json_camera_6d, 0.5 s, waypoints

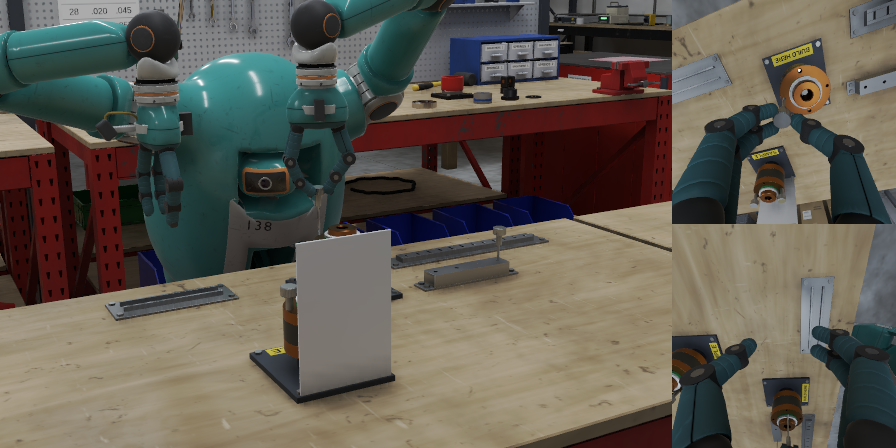R -240 -20 1247, 1 97 25, -45 -21 87, 61, tips 0 -40 146, 12 38 147, -12 38 147. L -26 -59 1342, 2 97 25, 99 -4 10, 11, tips 0 15 145, 12 -15 146, -12 -13 146. Base. Camera 1320, -2 -97 -26
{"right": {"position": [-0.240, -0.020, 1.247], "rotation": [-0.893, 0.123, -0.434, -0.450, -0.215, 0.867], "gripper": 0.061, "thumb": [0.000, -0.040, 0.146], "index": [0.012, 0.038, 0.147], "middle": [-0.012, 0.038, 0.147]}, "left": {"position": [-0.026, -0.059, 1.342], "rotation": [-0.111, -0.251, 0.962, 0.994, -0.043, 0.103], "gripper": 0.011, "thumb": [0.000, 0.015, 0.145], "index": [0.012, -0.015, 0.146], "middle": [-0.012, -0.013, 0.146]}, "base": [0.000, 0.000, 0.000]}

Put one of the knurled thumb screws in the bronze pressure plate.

{"right": {"position": [-0.240, -0.021, 1.247], "rotation": [-0.893, 0.123, -0.434, -0.450, -0.215, 0.867], "gripper": 0.061, "thumb": [0.000, -0.040, 0.146], "index": [0.012, 0.039, 0.147], "middle": [-0.012, 0.039, 0.147]}, "left": {"position": [-0.024, -0.051, 1.342], "rotation": [-0.111, -0.237, 0.965, 0.994, -0.023, 0.108], "gripper": 0.000, "thumb": [0.000, 0.007, 0.142], "index": [0.012, -0.007, 0.143], "middle": [-0.012, -0.007, 0.144]}, "base": [0.000, 0.000, 0.000]}
